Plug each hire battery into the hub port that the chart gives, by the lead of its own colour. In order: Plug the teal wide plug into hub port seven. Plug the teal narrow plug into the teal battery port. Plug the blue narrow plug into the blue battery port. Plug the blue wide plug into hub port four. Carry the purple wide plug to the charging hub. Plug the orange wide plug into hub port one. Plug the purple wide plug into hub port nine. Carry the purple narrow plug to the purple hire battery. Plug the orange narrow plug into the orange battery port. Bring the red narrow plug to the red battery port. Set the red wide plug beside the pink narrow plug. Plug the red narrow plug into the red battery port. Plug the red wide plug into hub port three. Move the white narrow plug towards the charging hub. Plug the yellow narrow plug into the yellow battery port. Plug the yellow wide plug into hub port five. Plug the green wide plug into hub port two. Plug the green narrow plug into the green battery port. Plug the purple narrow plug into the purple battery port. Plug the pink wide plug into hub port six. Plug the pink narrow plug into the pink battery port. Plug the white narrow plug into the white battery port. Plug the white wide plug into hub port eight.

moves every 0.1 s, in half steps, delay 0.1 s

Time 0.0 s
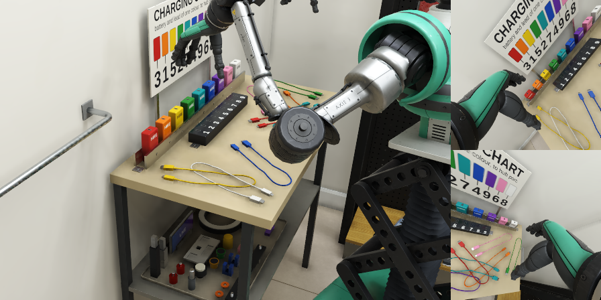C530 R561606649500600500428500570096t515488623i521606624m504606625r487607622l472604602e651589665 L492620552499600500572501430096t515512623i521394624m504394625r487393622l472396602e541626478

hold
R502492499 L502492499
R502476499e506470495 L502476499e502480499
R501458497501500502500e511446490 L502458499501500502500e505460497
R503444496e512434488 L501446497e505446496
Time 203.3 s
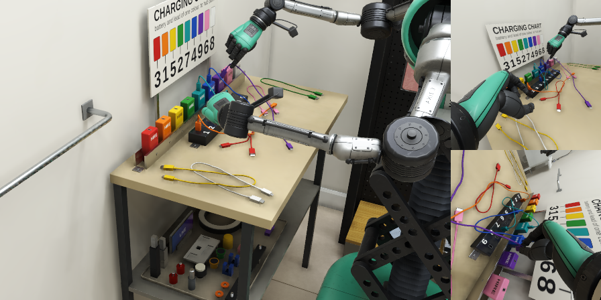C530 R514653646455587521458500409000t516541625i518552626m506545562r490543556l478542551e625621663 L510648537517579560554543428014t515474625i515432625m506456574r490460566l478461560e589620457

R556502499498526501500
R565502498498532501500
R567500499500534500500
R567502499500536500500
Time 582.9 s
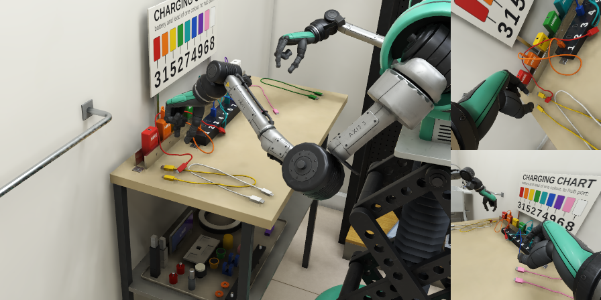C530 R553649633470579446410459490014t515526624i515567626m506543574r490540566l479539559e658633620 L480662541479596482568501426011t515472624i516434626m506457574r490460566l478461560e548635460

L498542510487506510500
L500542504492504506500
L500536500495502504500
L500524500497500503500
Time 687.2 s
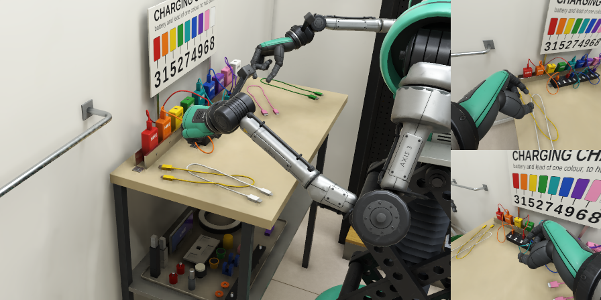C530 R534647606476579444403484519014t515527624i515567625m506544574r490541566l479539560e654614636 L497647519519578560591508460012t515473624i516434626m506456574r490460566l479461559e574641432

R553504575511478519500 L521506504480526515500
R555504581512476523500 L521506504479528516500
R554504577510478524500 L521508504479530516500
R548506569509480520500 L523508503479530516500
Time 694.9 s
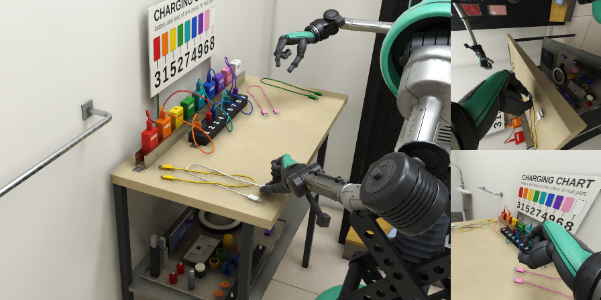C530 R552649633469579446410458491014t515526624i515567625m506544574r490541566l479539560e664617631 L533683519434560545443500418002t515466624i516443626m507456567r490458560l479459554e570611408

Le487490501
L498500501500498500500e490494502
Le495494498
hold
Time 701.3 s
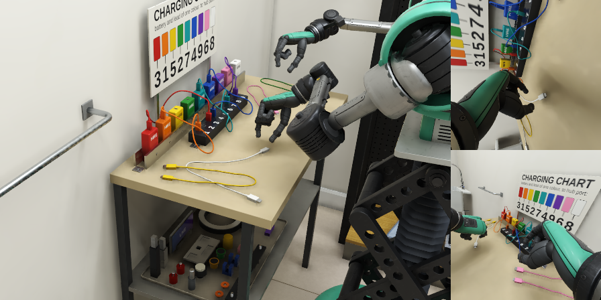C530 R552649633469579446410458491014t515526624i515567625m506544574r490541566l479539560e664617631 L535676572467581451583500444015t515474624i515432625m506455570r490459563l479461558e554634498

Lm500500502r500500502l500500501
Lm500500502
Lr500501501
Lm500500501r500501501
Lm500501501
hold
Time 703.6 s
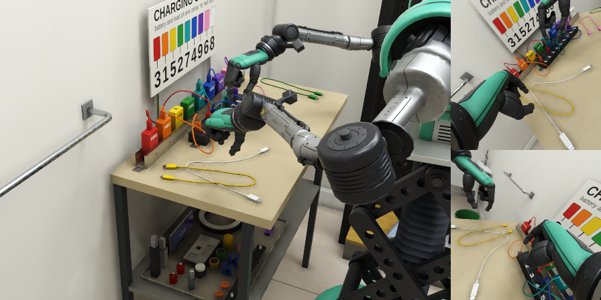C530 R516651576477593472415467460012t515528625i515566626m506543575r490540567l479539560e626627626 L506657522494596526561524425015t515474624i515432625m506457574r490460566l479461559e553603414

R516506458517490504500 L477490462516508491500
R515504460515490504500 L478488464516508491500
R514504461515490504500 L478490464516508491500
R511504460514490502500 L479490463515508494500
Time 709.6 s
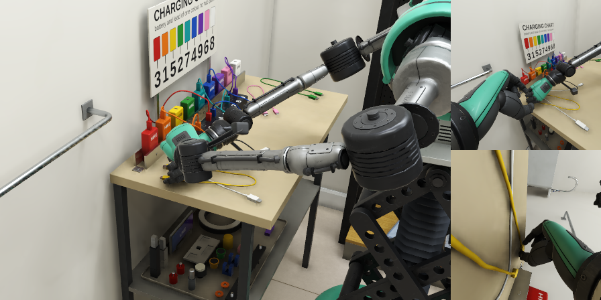C530 R474687532422561516479499402005t514533625i515563627m506543575r490540567l479539560e584625584 L491648495518578559553543427015t515474624i515432625m506457574r490460566l479461559e559592408

Rt501505500i502489499
Rt501504499i502491498r500500499
Rt502513495i503482493m500500498r500500498l500500498
Rt503523490i505473488m500500497r500500497l500500497
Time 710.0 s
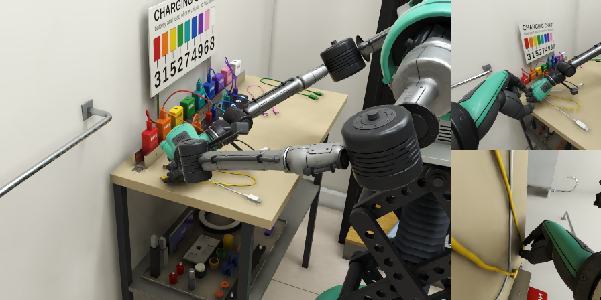C530 R474687531422561516479499402001t514535625i515560627m506543575r490540566l479539560e584625584 L491648495518578559553543427015t515474624i515432625m506457574r490460566l479461559e559592408

Rt503527488i506469485m500500497r500500497
R502502505t503525489m500500497r500500497l501500497
R502492505t503525489m500500497r500500497
R500482504m500500497r500500497l500500498
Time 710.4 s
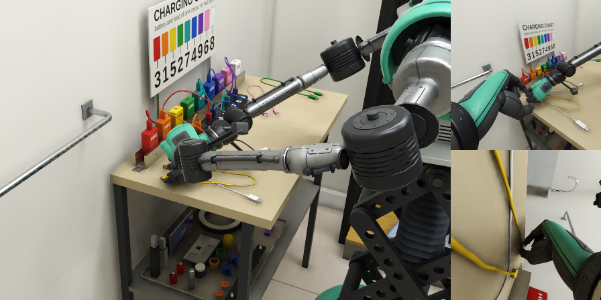C530 R474687532422561516479499402000t515538624i516559627m506544571r490540563l479539556e584625584 L491648495518578559553543427015t515474624i515432625m506457574r490460566l479461559e559592408

R499478503t503520492i505475489m500500497r500500497l500500498
R500474500t502513496i503483494m500500497l500500498
R502470499t502512496i503484494m500500497r500501497l500501498
R500476500m500500497l500501498
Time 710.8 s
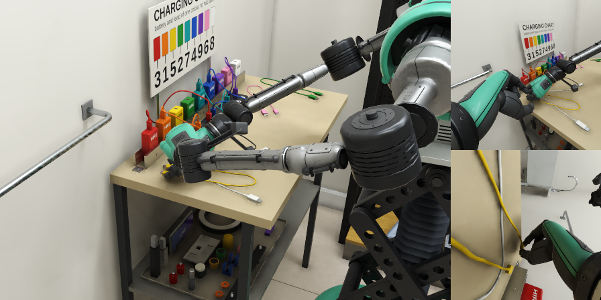C530 R474683532423561517479500402000t515537624i516559626m507544567r491540559l479539554e584625587 L491648495518578559553543427015t515474624i515432625m506457574r490460566l479461559e559592408

Rm500500497
R500498500t502514495i502485495r499501499l500501499
hold
Rm500501499r499501499l500501499
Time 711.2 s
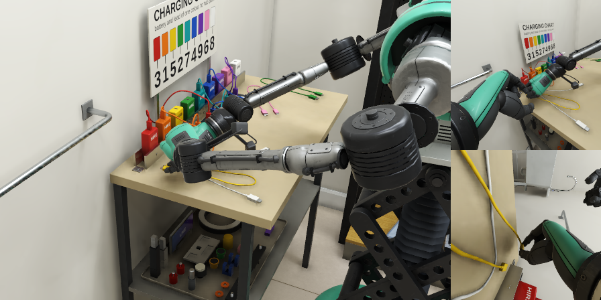C530 R474680532423561517479500402001t515535625i516558626m507544564r490541557l479540552e585625588 L491648495518578559553543427015t515474624i515432625m506457574r490460566l479461559e559592408

hold
hold
R505492498
R513482494t502512496i502486495r500501499
R520466491t502511497i502487496
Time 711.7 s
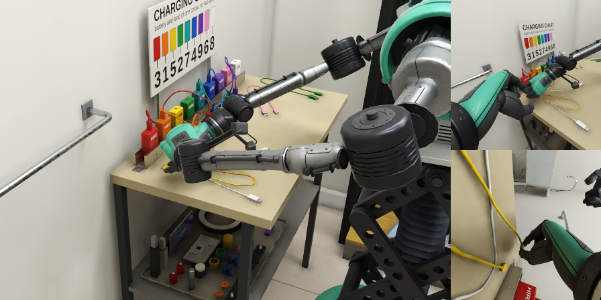C530 R475679532423561517479500402001t515536624i516558626m507545563r490542556l478541551e585625588 L491648495518578559553543427015t515474624i515432625m506457574r490460566l479461559e559592408

R528454490i502488496
R531448486t502511497i501488496
R529450487
R522460490t502510497i501489497
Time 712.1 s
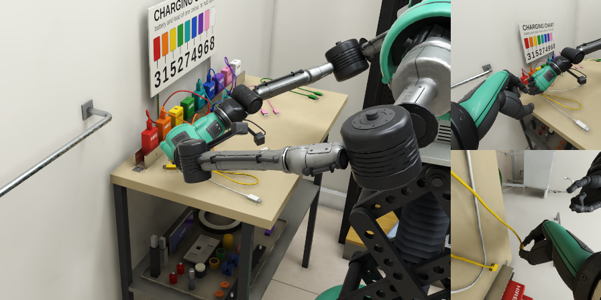C530 R480671530423561517479500402001t515535625i516558626m507545563r490543556l478541551e589628592 L491648495518578559553543427015t515474624i515432625m506457574r490460566l479461559e559592408

R515474494
R507488497
R502496499t501510497
hold
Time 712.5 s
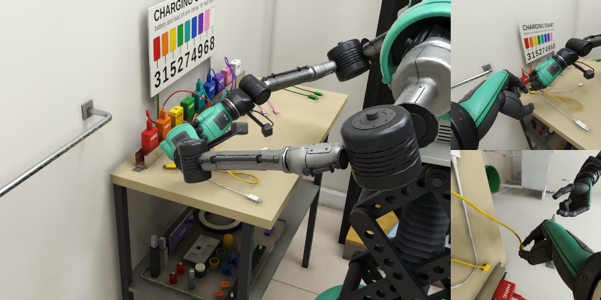C530 R483665528423561517479500402002t516535625i516558627m507545563r490543556l478541551e590629594 L491648495518578559553543427015t515474624i515432625m506457574r490460566l479461559e559592408

hold
hold
B500504500
B501514500
B502526500
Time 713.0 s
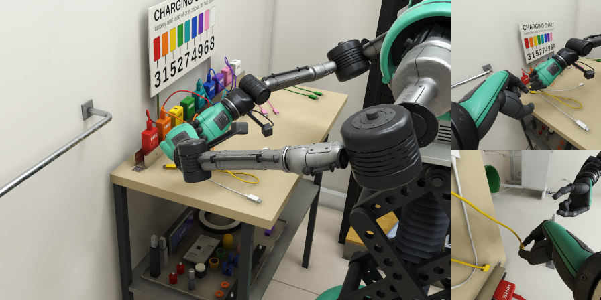C530 R483664528423561516479499402002t516535625i516558627m507545563r490543556l478541551e590629594 L490648495518579559553543427015t515474624i515432625m506457574r490460566l479461559e559592407

L496502491502500499500 B502534501
L495504489 B502533501
B501524500
B501511500
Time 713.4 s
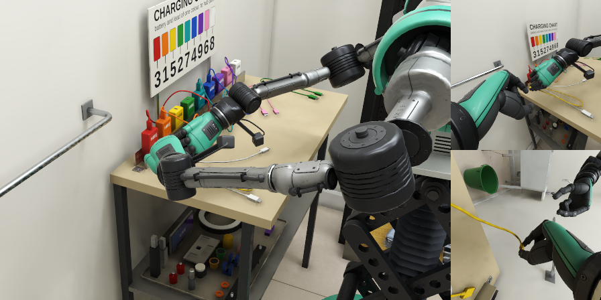C530 R476665514423561517479500402002t516535625i516558627m507545563r490543556l478541551e584629583 L483648481518578560554543427015t515474624i515432625m506457574r490460566l479461559e553592396

hold
hold
hold
hold
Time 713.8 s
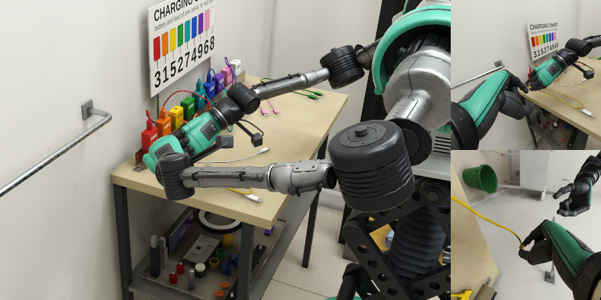C530 R476664515423561516479499402002t516535625i516558627m507545563r490543556l478541551e583629581 L484648482518578559553543427015t515474624i515432625m506457574r490460566l479461559e552592394

hold
hold
hold
hold
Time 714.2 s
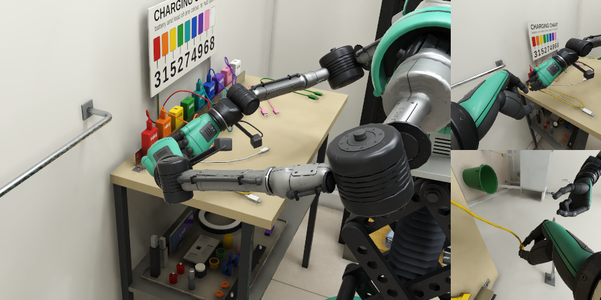C530 R476665514423561517479500402002t516535625i516558627m507545563r490543556l478541551e583629580 L483648481518578560554543427015t515474624i515432625m506457574r490460566l479461559e552592394

hold
hold
R500498500t500510497m500500501r500500501l500500501
R502488505499504498500
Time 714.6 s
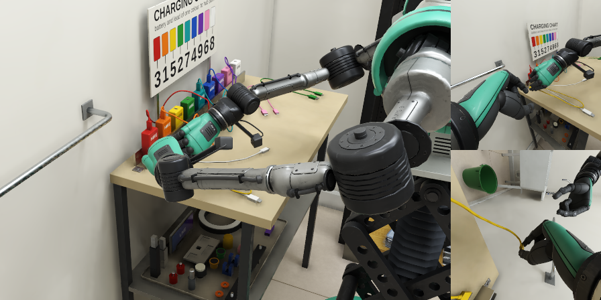C530 R476665514423561516479500402002t516535625i516558627m507545563r490543556l478541551e583629581 L483648481518578560553543427015t515474624i515432625m506457574r490460566l479461559e552592394

R505474515497508497500
R508458527496514495500
R512446538494520492500
R515452548491526489500
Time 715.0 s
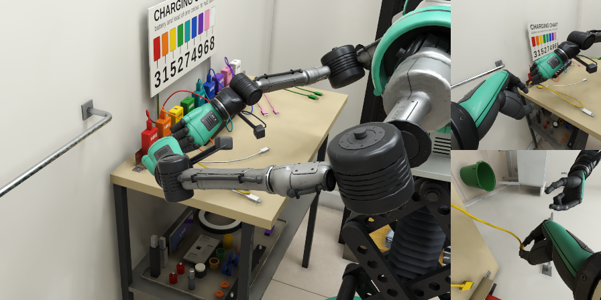C530 R477658518426564521472498404001t515535625i516558627m507545564r490543557l478541552e584629582 L483648481518578560553543427015t515474624i515432625m506457574r490460566l479461559e552592394

R516468556491532489500t501511497i502488496
R516482561491534489500t501513496i502487495m500500499
R517490564490534487500t501514495i503485494r500501499
R517494564490534487500t501513496i502487496l501500499
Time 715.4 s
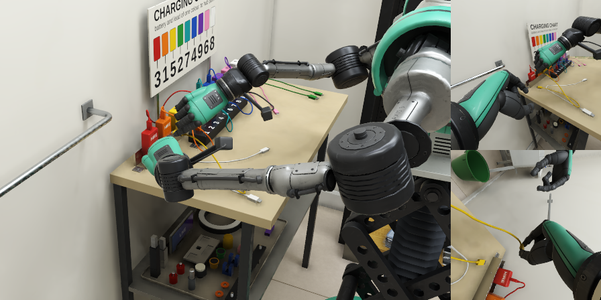C530 R481652531438572531450494413001t515535625i516558626m507545563r490543557l478542552e588631586 L484648481518578560553543427015t515474624i515432625m506457574r490460566l479461559e552592394

R517494564490536487500t501515495i502486495
R517494563488536488500t502516494i502484494
R516494565489536485500t502518494i503482493
R516494567489534485500t502512496i502487496
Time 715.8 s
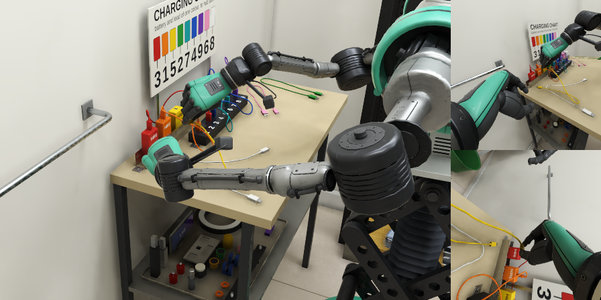C530 R486652545454580538429493429001t514536624i516558626m507545563r490543556l478541551e592633588 L484648481518578560553543427015t515474624i515432625m506457574r490460566l479461559e552592394

R517494564490534487500t502510497i502489496
R517496564490536487500i502490497
R516494565490536487500i502489496
R513494560488534488500t501510497i501490497l500500501
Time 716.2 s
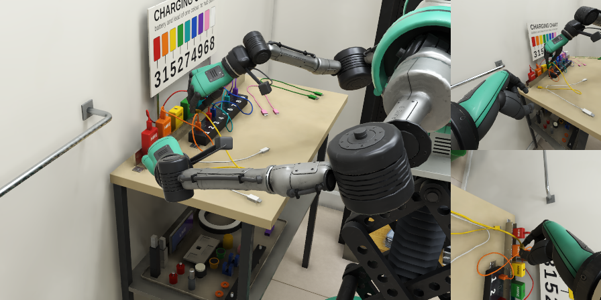C530 R489651557470586541415496447001t515535624i516558626m507545563r490543556l478541551e594633590 L484648481518578560553543427015t515474624i515432625m506457574r490460566l479461559e552592394

R508494553487534490500
R502496539486534493500
R494494527486534497500i502489497m500500501
R490494517486536497500
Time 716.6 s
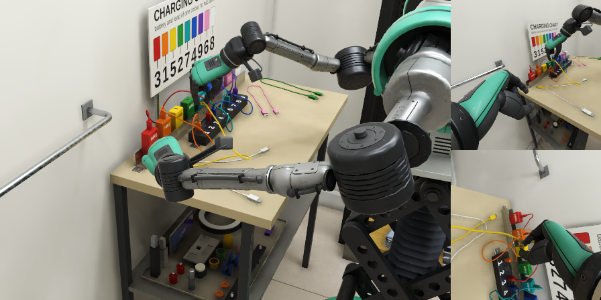C530 R492650569488592536404498474001t515536624i516559626m507545563r490543556l478542551e593633590 L484648481518578560553543427015t515474624i515432625m506457574r490460566l479461559e552592394

R489494514484536498500
R489496514485534500500i502488496e484486498
R490496513483534501500i501489496e484480509
R491496515483536501500r500499500e484476514
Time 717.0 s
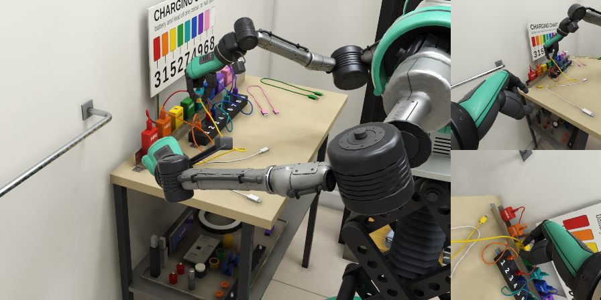C530 R490650572497596528400497500001t515535624i516558627m507545564r490543556l478542551e590632588 L483648481518578560553543427015t515474624i515432625m506457574r490460566l479461559e552592394

R489496514483534501500i501490497e483482505
R489494514485534500500e482484499
R490496513485534500500e484482503
R490496513486534502500e487484501
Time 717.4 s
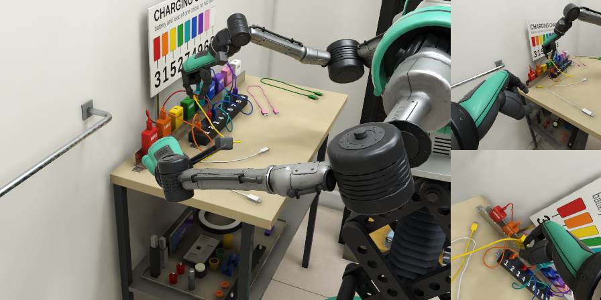C530 R488649574502599515403498525001t515535624i516559627m507545564r490542556l478541551e587628589 L484648481518578560553543427015t515474624i515432625m506457574r490460566l479461559e552592394

R491496515485536505500
R490496513486536508500
R491496515488534512500
R492498512488534512500
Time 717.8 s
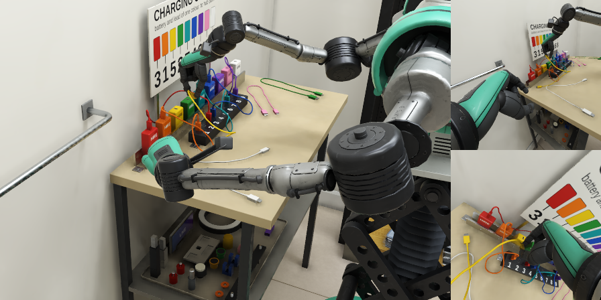C530 R486648577500600504413498550001t515535624i516559627m507545564r490542556l478541551e584626588 L484648481518578560553543427015t515474624i515432625m506457574r490460566l479461559e552592394

R493496514488534512500
R492496512490534511500
R492496512490534511500e495496498
R492498512488536512500e494490507
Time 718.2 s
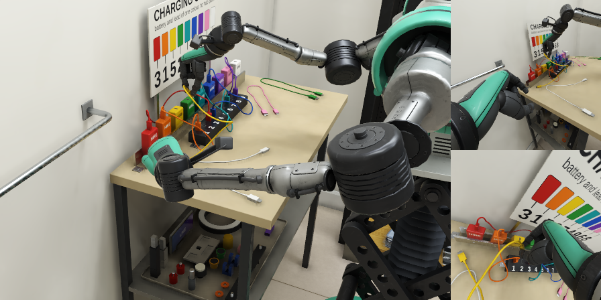C530 R484648579491600496429496570001t515535624i516559627m507545564r490542556l478541551e584627585 L484648481518578560553543427015t515474624i515432625m506457574r490460566l479461559e552592394

R493496514488536512500e496494502
R494496511488534512500e496500491
R494498511490534511500
R492498512490534513500
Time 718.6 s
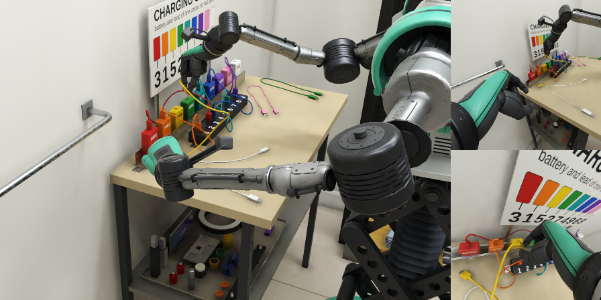C530 R482647582481598491449498586001t515535624i516559627m507545564r490542556l478541551e583626585 L483648481518578560553543427015t515474624i515432625m506457574r490460566l479461559e552592394

R491496510493534514500
R493498510496536515500
R493498510498536516500
R492496508499534518500
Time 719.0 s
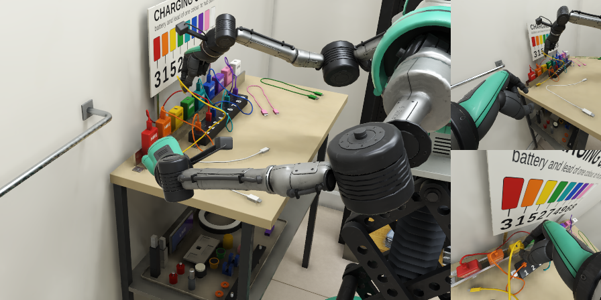C530 R480647584468595493473498596001t515535624i516559627m507545564r490542556l478541551e582627582 L483648481518578560553543427015t515474624i515432625m506457574r490460566l479461559e552592394

R492496508499534518500
R494498507499534518500
R492498508500536515500
R492498506500536515500e485486485
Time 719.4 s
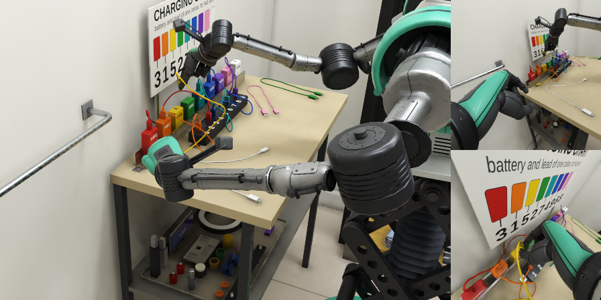C530 R478646586456590502498497600001t514535624i516559627m507545564r490542556l478541551e580627577 L484648481518578560553543427015t515474624i515432625m506457574r490460566l479461559e552592394

R492498506499534518500e483478496
R492500508499534518500e483476501
R492504508500532515500e481476497
R496518506499526512500e484482494
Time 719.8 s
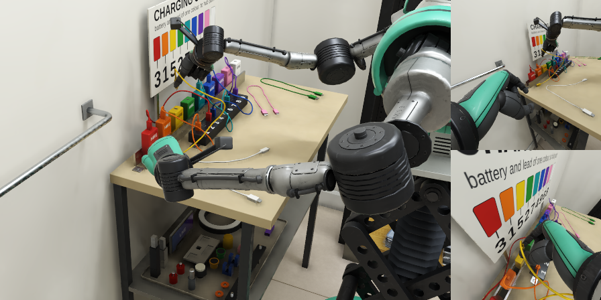C530 R475646588447584514524499597001t514535624i516559627m507545564r490542556l478541551e576623575 L484648481518578560553543427015t515474624i515432625m506457574r490460566l479461559e552592394

R497530503500522509500t501509497i502488496e490486493
R498542501501516508500e493490494
R502548499502510505500e496496495
R502538499501506502500e497496497
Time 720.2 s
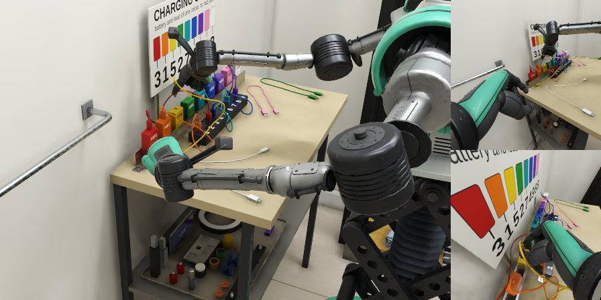C530 R475653589444580523538500593002t514535624i516558626m507545564r490542556l478541551e574620574 L483648481518578560553543427015t515474624i515432625m506457574r490460566l479461559e552592394

R500524500499504503500e497496497
R500512500e497498499
R500502500500502500500e499498498
hold
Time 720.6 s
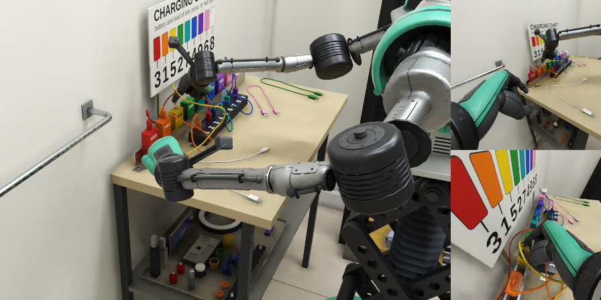C530 R475658589444579524540501591002t514535624i516558626m507545564r490542556l478541551e573619573 L483648481518578560553543427015t515474624i515432625m506457574r490460566l479461559e552592394

hold
hold
hold
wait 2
R504496500500486500500t502511497i502487496
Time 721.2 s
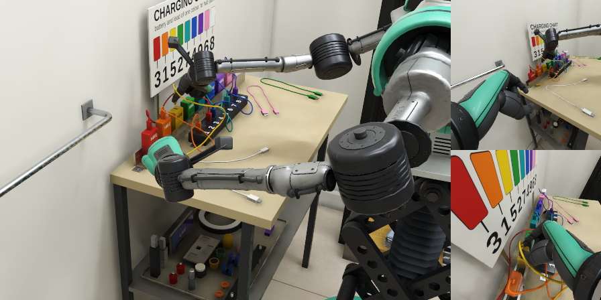C530 R475658589444579524541501591002t514535624i516558626m507545564r490542556l478541551e573619573 L484648481518578560553543427015t515474624i515432625m506457574r490460566l479461559e552592394

R507490501501472502500t502514496i503485495m500500499
R511488504503466501500t502515495i503483494r500501500
R511488504503466501500t502514496i502485495
R508488503501466502500l500500499
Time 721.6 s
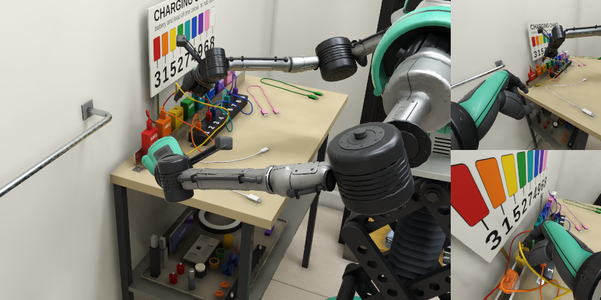C530 R476656589440579514523500597001t514535624i516557626m507545563r490543556l478541551e579623581 L484648481518578560553543427015t515474624i515432625m506457574r490460566l479461559e552592394

R505488502501468502500
R505490502503468501500
R503490503503466501500e533500546
R504492505501466502500
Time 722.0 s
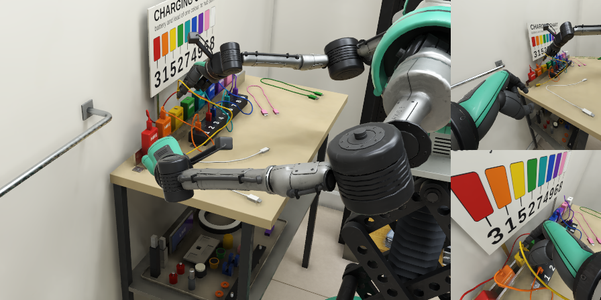C530 R477653589437578501499498600001t514535625i516557626m507545563r490543556l478541551e586626590 L483648481518578560553543427015t515474624i515432625m506457574r490460566l479461559e552592394

R504492505501466502500t502516495i503483494r500500499
R504496505501466502500t502515495i503485494
R500496504502468504500
R500498504501468502500
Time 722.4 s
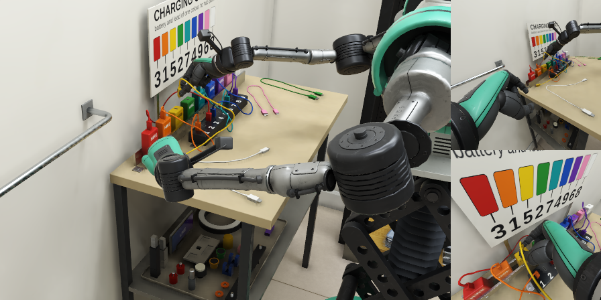C530 R478652589438577486474497597001t514535625i516557626m507545563r490543556l478541550e593626599 L484648481518578560553543427015t515474624i515432625m506457574r490460566l479461559e552592394

R498500505503466501500
R497504508503466501500t503516495i502483494e522484530
R497506508501466502500t502515496i501485495
R497506508501466502500t503517494i502482493
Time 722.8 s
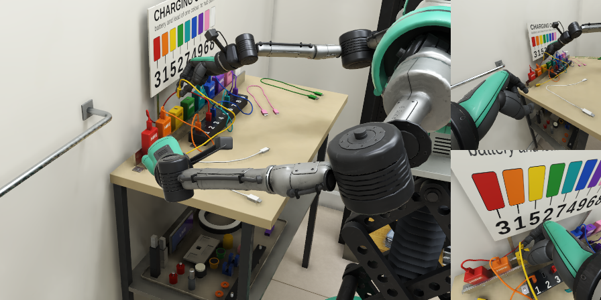C530 R477653590443577473452495587001t514535625i516557626m507545563r490543556l478541550e598624605 L483648481518578560553543427015t515474624i515432625m506457574r490460566l479461559e552592394

R496508506501468502500t503520493i504479492
R493508505501468502500t503522492i504477490
R492510506503466501500t502514496i500484494m500500499
R492510506503466501500t507516495i496483493
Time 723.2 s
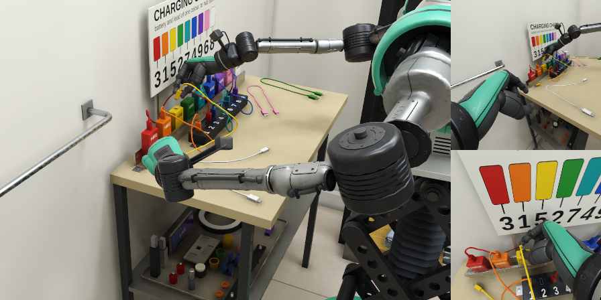C530 R476655590450577460432494573000t510537624i522556626m507545563r490543556l478541550e601621609 L484648481518578560553543427015t515474624i515432625m506457574r490460566l479461559e552592394

R492510508501466502500t510519493i500480491
R492512508501468502500t510523491i502478490
R491510508501470502500t508526490i503475489
R493504503501480502500t504524491i504478491e486480504
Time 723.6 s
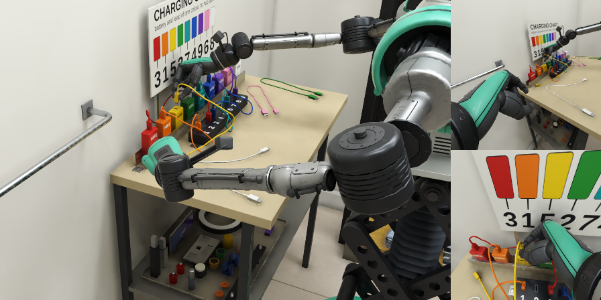C530 R475657591460577450417492555001t516535625i516557626m507545562r490543556l478541550e599616611 L484648481518578560553543427015t515474624i515432625m506457574r490460566l479461559e552592394

R498500501t501516495i502486495
Rt500514495
hold
hold
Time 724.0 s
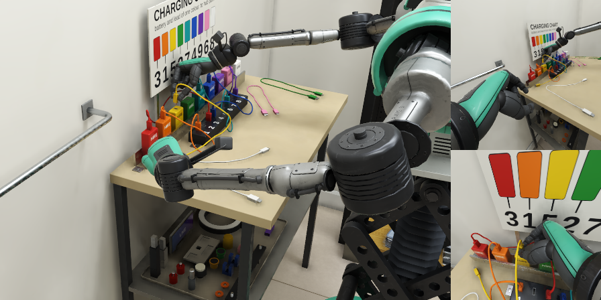C530 R474658592463577448413492549001t516535625i516557626m507545562r490543556l478541550e597614612 L483648481518578560553543427015t515474624i515432625m506457574r490460566l479461559e552592394

hold
hold
hold
hold
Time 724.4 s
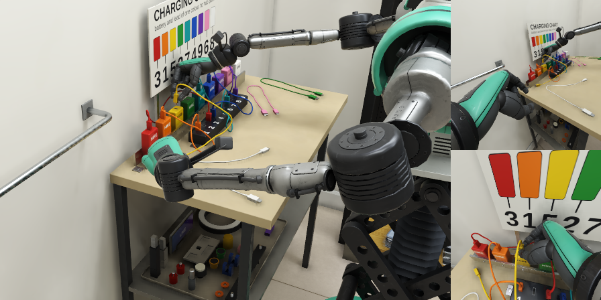C530 R474658592463577448414492549001t516535625i516557626m507545562r490543556l478541550e597614612 L483648481518578560553543427015t515474624i515432625m506457574r490460566l479461559e552592394

hold
R500502500508496499500
R500504500515492500500
R498504501517490499500
